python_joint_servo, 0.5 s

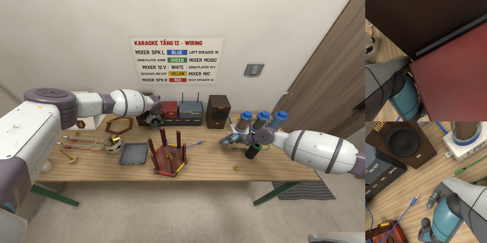R joints 55 70 -76 108 94 -32 80, 561 -231 113, -10 91 -41, 66 -24 -71, 15, tips 24 34 133, 26 82 135, 8 55 93. L joints 90 30 -112 73 78 -67 143, 784 182 40, 11 -44 -89, 0 -89 45, 0, tips 22 -43 132, 27 -71 135, 9 -56 79. Torso joints 560. Base. Head 0 45. Camera 118 0 744, 71 0 -71, 0 -100 0
right.servo_j([0.968, 1.220, -1.329, 1.878, 1.637, -0.565, 1.398])
right.gripper.move(0.015)
right.move_thumb(0.024, 0.034, 0.133)
right.move_index(0.026, 0.082, 0.135)
right.move_middle(0.008, 0.055, 0.093)
left.servo_j([1.563, 0.525, -1.953, 1.269, 1.355, -1.161, 2.495])
left.gripper.move(0.000)
left.move_thumb(0.022, -0.043, 0.132)
left.move_index(0.027, -0.071, 0.135)
left.move_middle(0.009, -0.056, 0.079)
torso.move(0.560)
base.move(0.000, 0.000, 0.000)
head.move(-0.001, 0.784)

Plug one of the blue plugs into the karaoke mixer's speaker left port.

right.servo_j([0.968, 1.216, -1.329, 1.871, 1.641, -0.568, 1.394])
right.move_index(0.026, 0.083, 0.135)
left.servo_j([1.568, 0.505, -1.969, 1.230, 1.381, -1.148, 2.467])
left.move_thumb(0.026, -0.057, 0.127)
left.move_index(0.030, -0.057, 0.127)
head.move(-0.002, 0.784)
